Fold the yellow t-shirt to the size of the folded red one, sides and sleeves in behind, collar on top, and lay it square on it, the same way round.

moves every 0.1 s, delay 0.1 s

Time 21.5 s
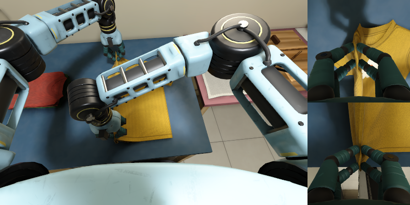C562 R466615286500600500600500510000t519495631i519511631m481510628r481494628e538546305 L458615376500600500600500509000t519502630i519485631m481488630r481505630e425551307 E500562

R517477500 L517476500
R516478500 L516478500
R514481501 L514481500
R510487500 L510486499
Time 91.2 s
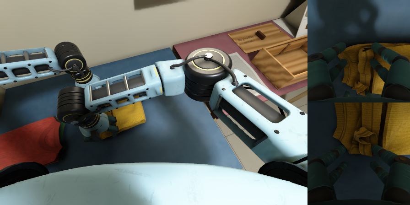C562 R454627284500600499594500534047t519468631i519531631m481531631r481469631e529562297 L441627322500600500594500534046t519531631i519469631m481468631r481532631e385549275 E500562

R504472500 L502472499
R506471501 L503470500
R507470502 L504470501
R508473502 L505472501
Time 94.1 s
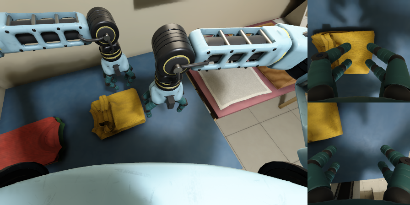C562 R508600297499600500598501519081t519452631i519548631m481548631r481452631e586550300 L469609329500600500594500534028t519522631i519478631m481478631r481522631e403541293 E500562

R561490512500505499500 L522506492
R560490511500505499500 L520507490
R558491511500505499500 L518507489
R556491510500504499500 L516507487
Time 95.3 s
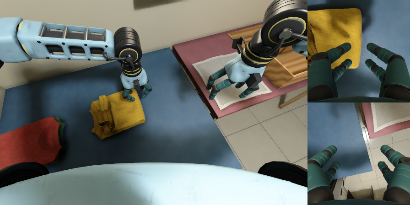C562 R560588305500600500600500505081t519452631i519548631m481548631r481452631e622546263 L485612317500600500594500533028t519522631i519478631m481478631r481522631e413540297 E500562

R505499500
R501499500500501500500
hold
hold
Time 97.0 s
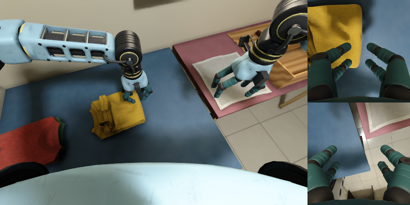C562 R563588306500600500600500503081t519452631i519548631m481548631r481452631e623546261 L486613316500600500594500533028t519522631i519478631m481478631r481522631e413540297 E500562

L500516499500500502500e506504503
Re500499501 L500518499499500502500e509505504
L500520499499500502500
L501521499499500502500
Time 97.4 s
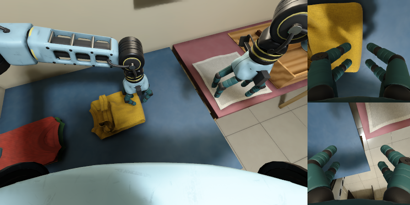C562 R562588306500600500600500503081t519452631i519548631m481548631r481452631e623545261 L486618316498600499594502533028t519522631i519478631m481478631r481522631e415541298 E500562

L500522499499500502500
L500521500500500502500
L500520499500500502500
L500518499500500502500
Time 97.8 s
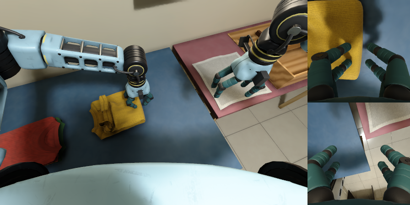C562 R562588306500600500600500503081t519452631i519548631m481548631r481452631e623545261 L486625316495600498594505533028t519522631i519478631m481478631r481522631e418545299 E500562

L500516499500500502500
L500513499499500502500
L499511499
L499507499
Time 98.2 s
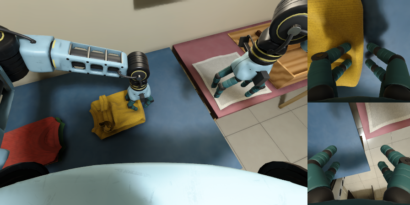C562 R562588306500600500600500503081t519452631i519548631m481548631r481452631e623545261 L486630316493600498594507533028t519522631i519478631m481478631r481522631e420547300 E500562

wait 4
Li500498501
Lm500500501
Lt500497500i500501501m500503500r500497500
Lt500495500i500503501m500504500r500496500
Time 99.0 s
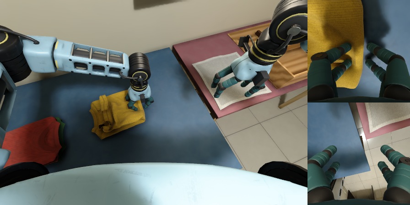C562 R562588306500600500600500503081t519452631i519548631m481548631r481452631e623545261 L486631316492600497594508533027t519522631i519479630m481478631r481522631e421548300 E500562

Lm500505500r500496500
Lt500495500i500503501m500505500r500496500
Lt500495500i500504500m500505500r500496500
Lt500495500m500505500r500496500
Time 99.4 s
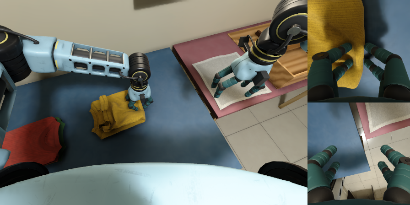C562 R563588306500600500600500503081t519452631i519548631m481548631r481452631e623545261 L486631316492600497594508533021t519517631i519480631m481482631r481518631e421548300 E500562

Lt500495500i500499500m500505500r500496500
Lt500495500m500505500r500496500
Lt500495500m500505500r500496500
Lt500495500i500499501m500505500r500496500
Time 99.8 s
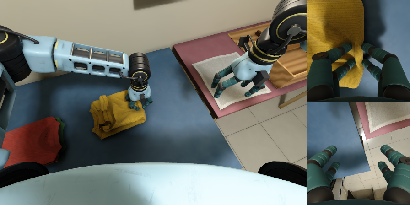C562 R563588306500600500600500503081t519452631i519548631m481548631r481452631e623545262 L486631316492600497594509533016t519512631i519480631m481486631r481514631e421548301 E500562

Lt500494500i500499501m500506500r500496501
Lt500494499m500507499r500495500
Lt500494499m500507499r500495500
Lt500493499m500503498r500493499
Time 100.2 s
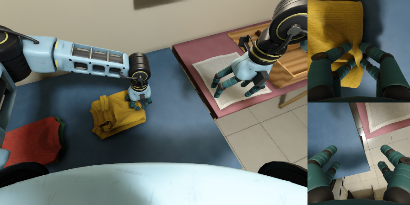C562 R562588306500600500600500503081t519452631i519548631m481548631r481452631e623545261 L486631316492600497594508533012t519507632i519479631m481488632r481511632e421548300 E500562

Lm500502499
Lt500499499r500493499
L499503499r500493499
Lt500488494i500515495m500517492r500484491
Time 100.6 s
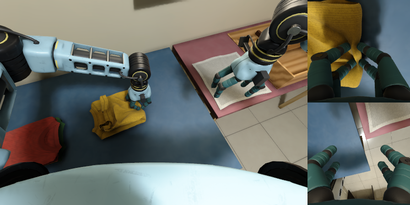C562 R562588306500600500600500503081t519452631i519548631m481548631r481452631e623545261 L486631316492600497594508533010t519504632i519478631m481488632r481507632e421548300 E500562

Lt500476486i500533485m500534479r500468477
Lt500468476i500545469m500546461r500458459
Li500543470m500545461r500457459
hold
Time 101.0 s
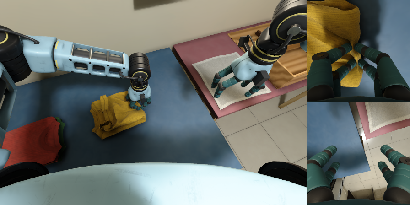C562 R562588306500600500600500503081t519452631i519548631m481548631r481452631e623545262 L486631316492600497594508533001t519499629i519481630m481489632r481505632e421548301 E500562

Lt500473479
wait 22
L499499499
L498496499
L497492499
L496488498501500498500
L495484497
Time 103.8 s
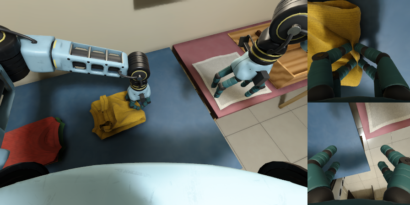C562 R562588306500600500600500503081t519452631i519548631m481548631r481452631e623545261 L486630316493600497594508533000t519498629i519482629m481489631r481505632e421547300 E500562

L494482497501500498500
L493480496501500498500
L491478497
L489476496501500498500
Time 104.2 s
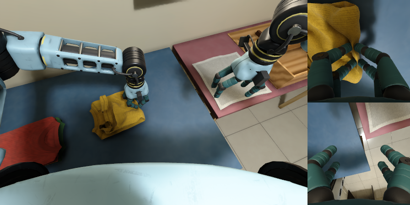C562 R562588306500600500600500503081t519452631i519548631m481548631r481452631e623545261 L484625315494600498594506533000t519498629i519482629m481489631r481505632e417545299 E500562

L488475495500500498500
L486475494500500498500
L485475494500500498500
L484475494
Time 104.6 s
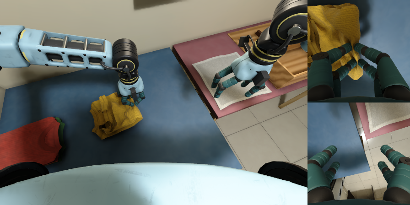C562 R563588306500600500600500503081t519452631i519548631m481548631r481452631e623545261 L481618314497600499594504533000t519498629i519482629m481489631r481505632e412541296 E500562

L484475494501500498500
L484477494
L485478494
L486481494500501499500e485490488
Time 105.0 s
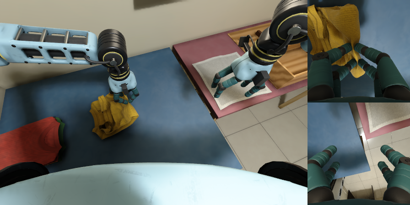C562 R563588306500600500600500503081t519452631i519548631m481548631r481452631e623545261 L476609312499600500594501533000t519498629i519482629m481489631r481505632e405538292 E500562

L488484495
L492489496500500499500
hold
L498497498
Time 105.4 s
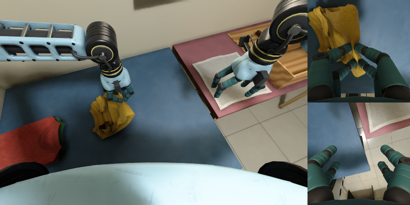C562 R563588306500600500600500503081t519452631i519548631m481548631r481452631e623545261 L473605311500600500594500533000t519498629i519482629m481489631r481505632e401536289 E500562

hold
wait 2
L496496498
L492493497
L488489495
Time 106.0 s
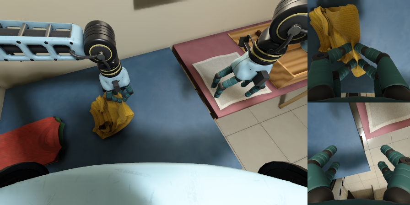C562 R563588306500600500600500503081t519452631i519548631m481548631r481452631e623545261 L472604311500600500594500533000t519498629i519482629m481489631r481505632e400535288 E500562

L486487494
L484484493
L482483492
L480481492
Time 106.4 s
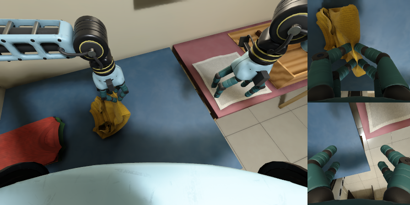C562 R563588306500600500600500503081t519452631i519548631m481548631r481452631e623545261 L468600310500600500594500533000t519498629i519482629m481489631r481505632e396534285 E500562

L479480491
L478479491
L478478490
L478478490
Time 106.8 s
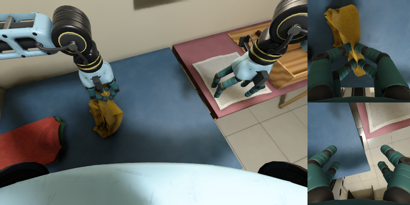C562 R563588306500600500600500503081t519452631i519548631m481548631r481452631e623545261 L462594307500600500594499533000t519498629i519482629m481489631r481505632e391533279 E500562

L478479490
L479479491
L480480491
L482482492
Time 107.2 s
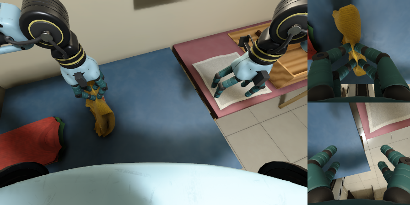C562 R563588306500600500600500503081t519452631i519548631m481548631r481452631e623545261 L455588305500600500594500533000t519498629i519482629m481489631r481505632e386533272 E500562

L483483493
L485485493
L487488494
L491492496
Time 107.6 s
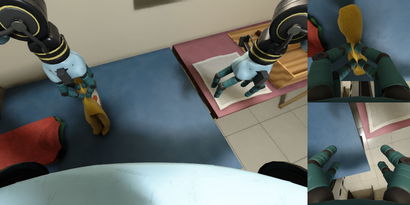C562 R563588306500600500600500503081t519452631i519548631m481548631r481452631e623545261 L450582303500600500594500533000t519498629i519482629m481489631r481505632e382534266 E500562

L495495497
hold
hold
hold
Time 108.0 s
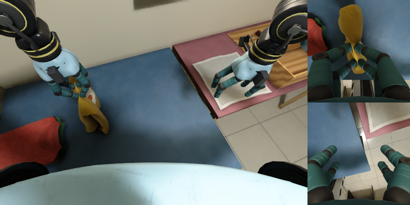C562 R563588306500600500600500503081t519452631i519548631m481548631r481452631e623545261 L448580302500600500594500533000t519498629i519482629m481489631r481505632e381534264 E500562

hold
hold
hold
hold
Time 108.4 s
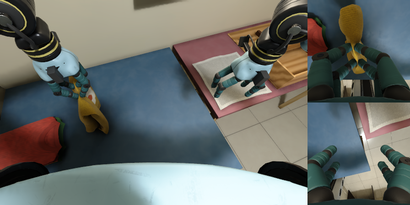C562 R563588306500600500600500503081t519452631i519548631m481548631r481452631e623545261 L448580302500600500594500533000t519498629i519482629m481489631r481505632e381534264 E500562

hold
L500500501 B499499501
L500500503500501500500 B498499503
L501499505 B497498505
L501499507500502500500 B495496506
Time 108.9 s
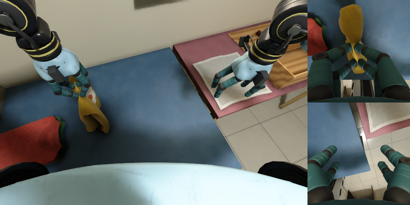C562 R563588306500600500600500504081t519452631i519548631m481548631r481452631e623545261 L448581302500600500594500533000t519498629i519482629m481489631r481505632e382534264 E500562

L500499510500502500500 B494495508
L501499512500502500500 B493494510
L501499515501503500500e505494507 B492494512
L501500518501503500500e506494509 B490493513
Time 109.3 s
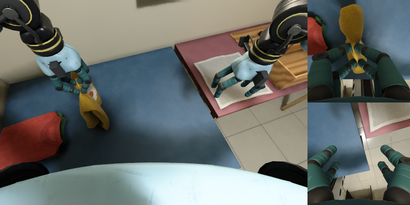C561 R561589310500600500600500505081t519452631i519548631m481548631r481452631e622547266 L446582308500600500595500532000t519498629i519482629m481489631r481505632e381535269 E500562

L502499519501504500500 B489492514
L502499520500504500500 B489491515
L503499522500504500500 B488490517
L503500525500505500500 B488490518
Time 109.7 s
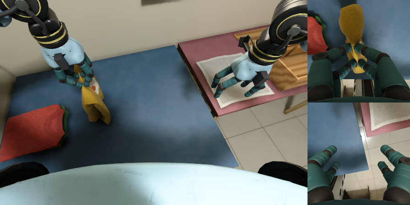C561 R565593314500600500600500504081t519452631i519548631m481548631r481452631e626550269 L450585320500600500596500527000t519498629i519482629m481489631r481505632e387537278 E500562

L503500525501505500500 B487490518
L503499526501505500500 B487490518
L503499526501505500500 B487490518
L504499526501505500500 B487489519
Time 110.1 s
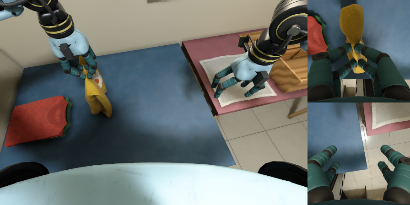C562 R562589310500600500600500504081t519452631i519548631m481548631r481452631e623547265 L449582324500600500598500522000t519498629i519482629m481489631r481505632e388533279 E500562

L505500526501505500500 B487489518
L506500525501505500500 B487490518
L506499524501504500500 B487491517
L504499523501504499500 B488491517
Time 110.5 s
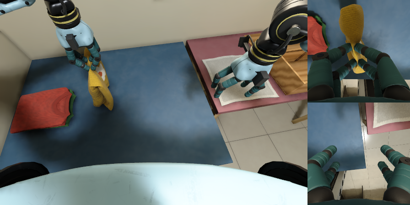C561 R563585313500600500600500505081t519452631i519548631m481548631r481452631e624542269 L451578334500600500598500518000t519498629i519482629m481489631r481505632e393528285 E500562

L504499522500504499500 B489491515
L505500521500504500500 B490492514
L505500519500504500500 B491493513
L504499516501503500500 B492494512
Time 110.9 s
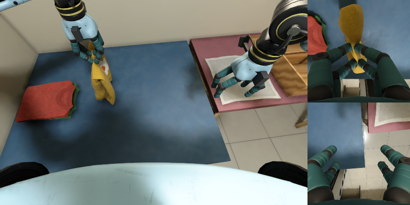C562 R560590312500600500600500504081t519452631i519548631m481548631r481452631e622548267 L450583340500600499599500513000t519498629i519482629m481489631r481505632e394533288 E500562

L503499514501503500500 B493494510
L502499511 B494495508
L503499509501502500500e508496505 B495496506
L502500506 B497498504
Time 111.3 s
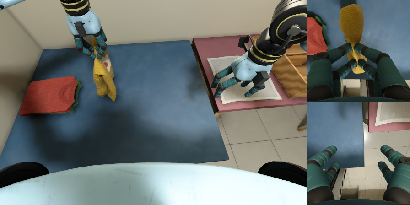C562 R562587308500600500600500504081t519452631i519548631m481548631r481452631e623545264 L453580341500600500599500510000t519498629i519482629m481489631r481505632e399530287 E500562

L501500504 B498499502
hold
hold
hold
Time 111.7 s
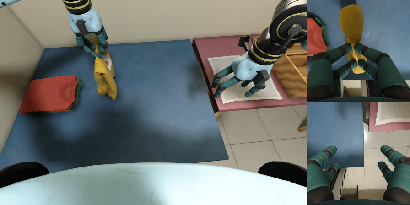C562 R562587308500600500600500504081t519452631i519548631m481548631r481452631e623545263 L453580343500600500600500509000t519498629i519482629m481489631r481505632e400529287 E500562

hold
hold
hold
hold
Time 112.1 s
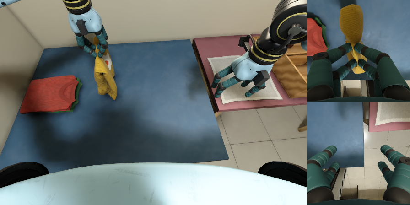C562 R562587308500600500600500504081t519452631i519548631m481548631r481452631e623545263 L453580343500600500600500509000t519498629i519482629m481489631r481505632e400529287 E500562

hold
hold
hold
hold
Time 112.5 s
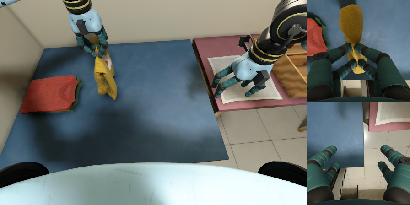C562 R562587308500600500600500504081t519452631i519548631m481548631r481452631e623545263 L453580343500600500600500509000t519498629i519482629m481489631r481505632e400529287 E500562

hold
hold
L499496499
L498493498
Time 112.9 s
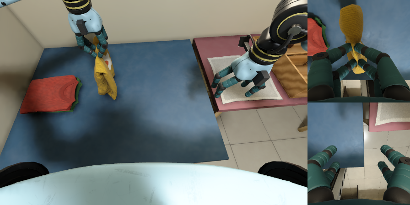C562 R562587308500600500600500504081t519452631i519548631m481548631r481452631e623545263 L453580343500600500600500509000t519498629i519482629m481489631r481505632e400529287 E500562

L497490498
L496488498
L495486497
L494485497
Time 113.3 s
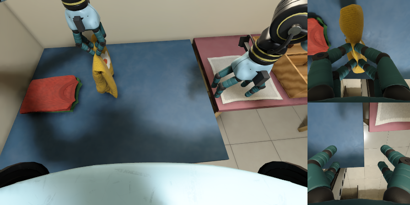C562 R562587308500600500600500504081t519452631i519548631m481548631r481452631e623545263 L453578342500600500600500509000t519498629i519482629m481489631r481505632e400528287 E500562

L492485496
L490485496
L488485495
L486486495
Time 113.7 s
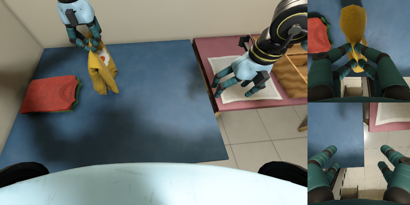C562 R562587308500600500600500504081t519452631i519548631m481548631r481452631e623545263 L450573342500600500600500509000t519498629i519482629m481489631r481505632e399527285 E500562

L484486494
L483487494
L480488493
L479489492
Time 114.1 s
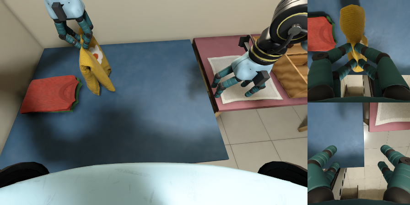C562 R562587308500600500600500504081t519452631i519548631m481548631r481452631e623545263 L445568340500600501600500509000t519498629i519482629m481489631r481505632e396526283 E500562

L477491491
L475492491
L474493491
L474494491
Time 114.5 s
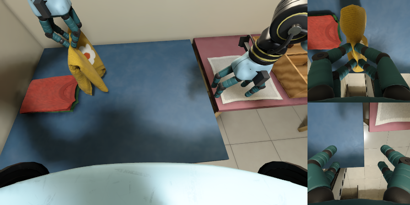C562 R562587308500600500600500504081t519452631i519548631m481548631r481452631e623545263 L438566338500600501600500509000t519498629i519482629m481489631r481505632e392527279 E500562

L474496491
L475497491
L475498492
L476499492
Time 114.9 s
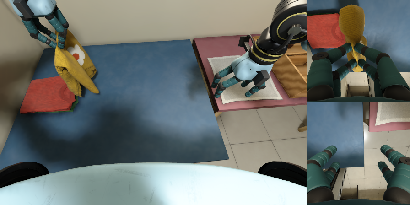C562 R562587308500600500600500504081t519452631i519548631m481548631r481452631e623545264 L430565335500600501600500509000t519498629i519482629m481489631r481505632e388528274 E500562

L479499493
L482500493
L487499495
hold
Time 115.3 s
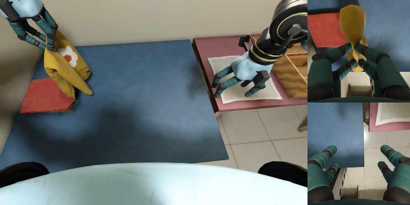C562 R562587308500600500600500504081t519452631i519548631m481548631r481452631e623545264 L424565334500600500600500509000t519498629i519482629m481489631r481505632e385530270 E500562

L497499498
hold
hold
hold
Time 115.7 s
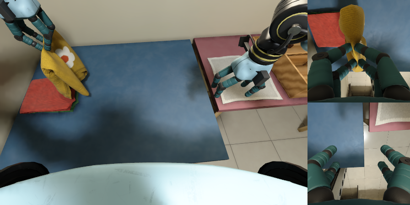C562 R562587308500600500600500504081t519452631i519548631m481548631r481452631e623545264 L423565333500600500600500509000t519498629i519482629m481489631r481505632e385530269 E500562

hold
hold
L501499498
hold
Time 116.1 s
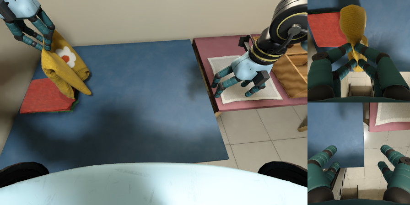C562 R562587308500600500600500504081t519452631i519548631m481548631r481452631e623545264 L422565333500600500600500509000t519498629i519482629m481489631r481505632e385530269 E500562

hold
hold
hold
hold
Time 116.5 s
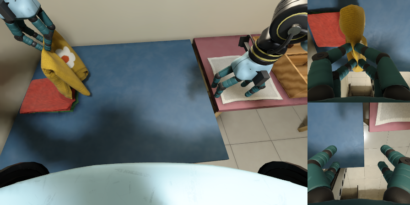C562 R562587308500600500600500504081t519452631i519548631m481548631r481452631e623545264 L423565333500600500600500509000t519498629i519482629m481489631r481505632e385530269 E500562

hold
hold
hold
hold
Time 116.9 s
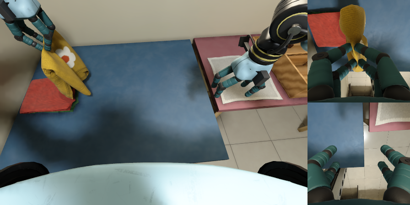C562 R562587308500600500600500504081t519452631i519548631m481548631r481452631e623545264 L423565333500600500600500509000t519498629i519482629m481489631r481505632e385530269 E500562

hold
hold
hold
hold
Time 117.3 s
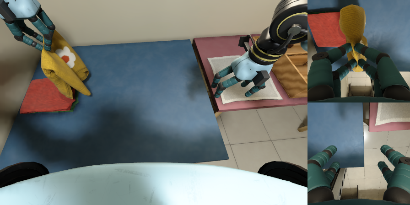C562 R562587308500600500600500504081t519452631i519548631m481548631r481452631e623545264 L423565333500600500600500509000t519498629i519482629m481489631r481505632e385530269 E500562

hold
L499500498
L498500496
L497501494500500501500
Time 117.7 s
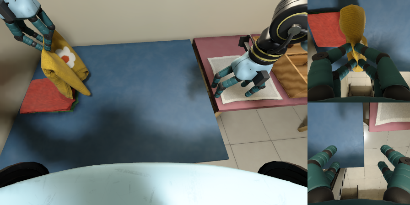C562 R562587308500600500600500504081t519452631i519548631m481548631r481452631e623545264 L423565333500600500600500509000t519498629i519482629m481489631r481505632e385530269 E500562

L497501493
L496502493
L495503493500500501500
L493504493499500502500
